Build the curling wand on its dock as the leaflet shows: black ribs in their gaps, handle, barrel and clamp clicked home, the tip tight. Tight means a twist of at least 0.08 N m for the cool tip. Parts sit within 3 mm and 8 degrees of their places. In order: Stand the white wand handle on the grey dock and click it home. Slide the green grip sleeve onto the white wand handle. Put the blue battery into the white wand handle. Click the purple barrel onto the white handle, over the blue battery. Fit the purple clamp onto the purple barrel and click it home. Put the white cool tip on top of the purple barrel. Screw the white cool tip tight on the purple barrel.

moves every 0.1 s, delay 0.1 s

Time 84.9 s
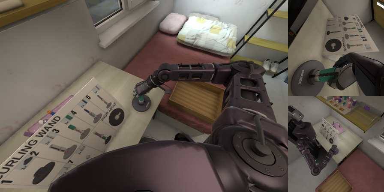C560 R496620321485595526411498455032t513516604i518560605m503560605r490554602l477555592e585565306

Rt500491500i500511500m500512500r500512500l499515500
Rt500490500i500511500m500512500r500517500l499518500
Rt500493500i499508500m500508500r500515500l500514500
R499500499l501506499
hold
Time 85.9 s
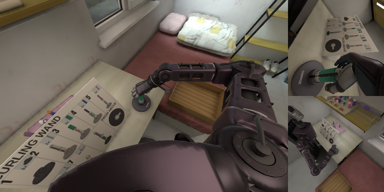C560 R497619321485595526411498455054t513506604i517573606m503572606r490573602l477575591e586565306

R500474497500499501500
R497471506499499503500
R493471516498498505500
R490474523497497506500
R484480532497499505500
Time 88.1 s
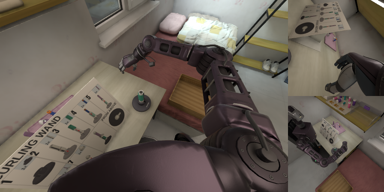C560 R478605354480595523408489463054t513506604i517573606m503572606r490573602l477575591e562561320

B509497535
B511496544
B514495553
B516494561
B518493568
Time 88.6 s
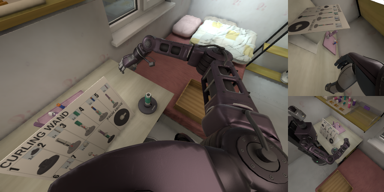C560 R478605354480595523408489463054t513506604i517573606m503572606r490573602l477575591e561561322

B519492575
B521492579
B522493582
B522493584
B522492586
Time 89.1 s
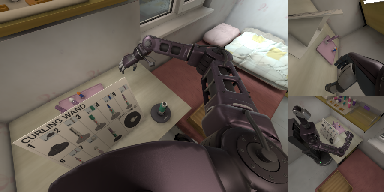C560 R478605354479595523408489463054t513506604i517573606m503572606r490573602l477575591e562561319

B522492585
B522492583
B521492579
B520492576
B518493570
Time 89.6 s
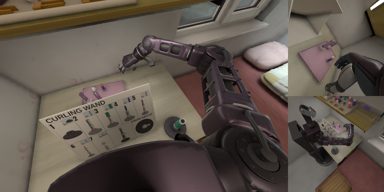C560 R478605354480595523408489463054t513506604i517573606m503572606r490573602l477575591e560561321

B517494565
B515495556
B512496547
B510496538
B507497528
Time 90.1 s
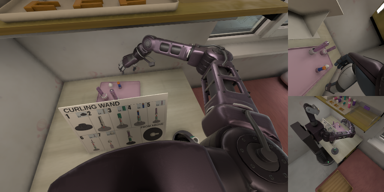C560 R478605354480595523408489463054t513506604i517573606m503572606r490573602l477575591e563561319

B505498518
hold
hold
hold
hold
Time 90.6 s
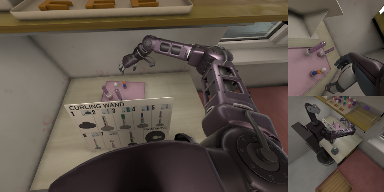C560 R478605354480595523408489463054t513506604i517573606m503572606r490573602l477575591e563561319

hold
hold
hold
hold
R497502499500501499500t500506500i500496500m500495500r500495500l500494500
R494507498499503499500
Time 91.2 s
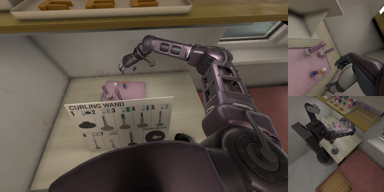C560 R478605354480595523408489463054t513506604i517573606m503572606r490573602l477575591e563561319

R489514498499507498500i500496500m500495500
R485521497499510496500t500501500i501500500m500499500r500497500
R479526497500513495500t500505500i500497500m500498500
R476530496501514494500t499500500i500500499m500499500
R477527496502513495500t500505500i500496500m500497500
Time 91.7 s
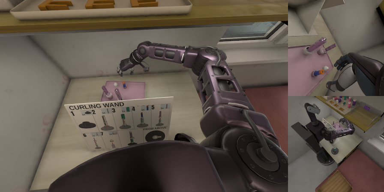C560 R472613353487596524403493475044t513511605i518569606m503567606r490568603l477569592e557562320

R481521497502510496500t500499500i500499500m500500499
R488513498502507498500t500499500e485499503
R493507499501504498500m500501500
R497502499
R498501499
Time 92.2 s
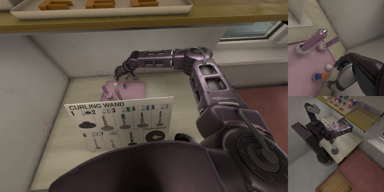C560 R465623353497596527400500491041t513513605i518566605m503566605r490567603l477569592e549562322

hold
hold
hold
R500502498t500505500i500495500m500495500r500495500l500494500
R500505498
R499511499t500505500i500495500m500495500r500494500
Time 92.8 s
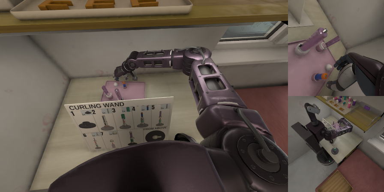C560 R465624352498596527400500491038t513514605i518564605m503564605r490565603l477566592e548563322

R499515499t500502500i500499500m500499500
R499518499t500507499i500496499m500498499
R499518499t500502500i500498500m500499500
R499514499t500507498i500495499m500497499
R500508499t500498500i500501500m500499500
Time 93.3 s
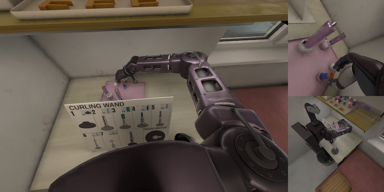C560 R465631353498596527400500491027t513520604i518559605m503561605r490561603l477563592e547567321

R500503499
hold
hold
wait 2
Rt500504500i500496500m500496500r500494500l500494500
hold
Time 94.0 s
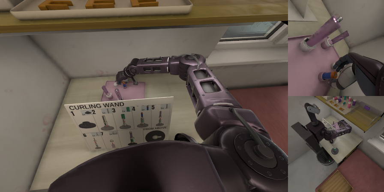C560 R465633353498596527400500491028t513519604i518560605m503559605r490560603l476562592e547569321

R499500499m500496500r500494500
Rt500503500i500496500m500496500r500494500l501495500
Rt500503500m500496500r500494500l500495500
Rt500503500i500497500m500496500r500494500l500495500
Rt500503500i500496500m500496500r500494499l500495500
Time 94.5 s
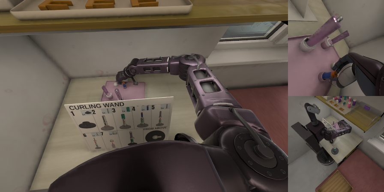C560 R465633353498596527400500491016t513524604i518554605m503552605r490550603l477553592e547569321

Rt500504500m500496500r500494499l500495500
Rt500499500i500496500m500500501r500494500l500495500
Ri500496500m500501500l500495500
Rl500495500
Rt500502500i500501500m500498499r500502500l501499500
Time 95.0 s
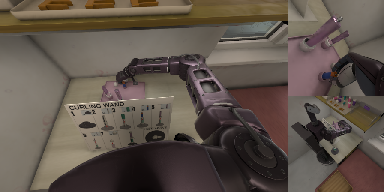C560 R465633353498596527400500491015t513523604i518549605m503552605r490542603l476546592e547569321

Rt500508498i500499499m500497499l501501500
hold
R499497499t500506499l500501500
R499493499t500505499i500497499m500497499
R500486499t500506499i500496499m500496499
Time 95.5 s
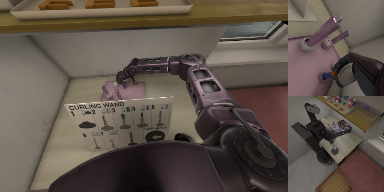C560 R465633353498596527400500491012t513526604i518550605m503551605r490545603l477546592e547569321

R500479499t500507498
R503472499500498501500t500508498m501495498
R509467499500495501500r500499500
R517465500499491502500e522483499
R525464500499488503500t500509498i499496499m500495498
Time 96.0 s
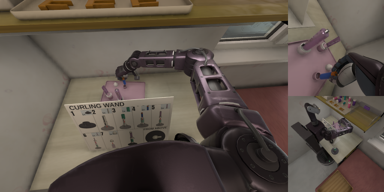C560 R467621353495596527401499487011t513526604i518549605m504551605r490545603l477546592e551564322

R528468500499487504500t500510497
R525475499499487503500t500511497i499495499m500494498
R518483499499490502500
R510491499499494501500i500495498
R504496499
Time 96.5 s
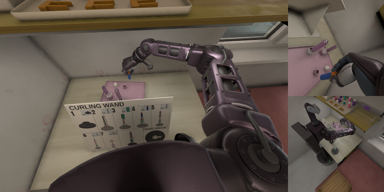C560 R478609353485596524406494468010t513527604i517548605m503551606r490544602l477546592e562560319

R501498499500499500500
hold
hold
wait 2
R500499499 B499500497
B495499489
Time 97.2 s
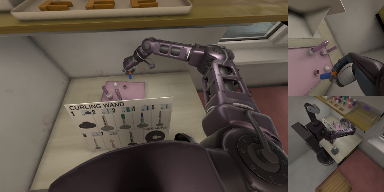C560 R479608353485596523406493466010t513527604i518548605m503551606r490544602l477546592e563560319

R500499499 B490498477
B485497463
B480496452
B476496442
B472495433
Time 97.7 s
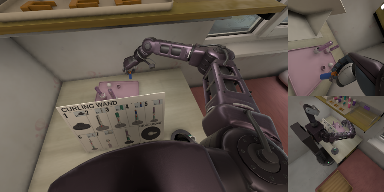C560 R480608353485596523406493466010t513527604i518548605m503551606r490544603l477546592e563560319

Ri499496499m501493497 B469495426
B467495421
B466495419
B466495418
B466495419
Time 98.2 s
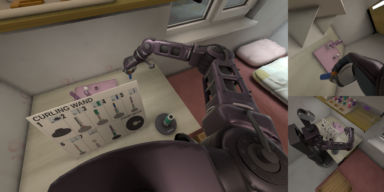C560 R479608353485596523406493466010t513527604i517548605m504551606r490544603l477546592e563560319

B468495423
B470495429
B474496438
B477496445
B482497457
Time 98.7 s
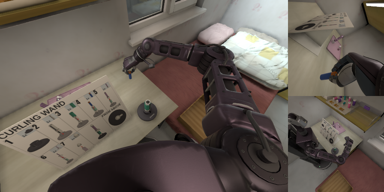C560 R479608353485596523406493466010t513527604i517548605m504551606r490544602l477546592e563560319

B487497468
B493499481
hold
hold
hold
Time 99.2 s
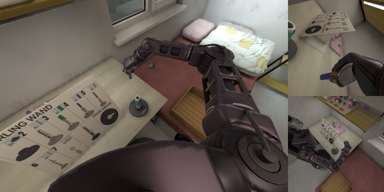C560 R479608353485596523406493466010t513527604i517548605m504551606r490544602l477546592e563560319

hold
hold
hold
hold
R500497495500499500500
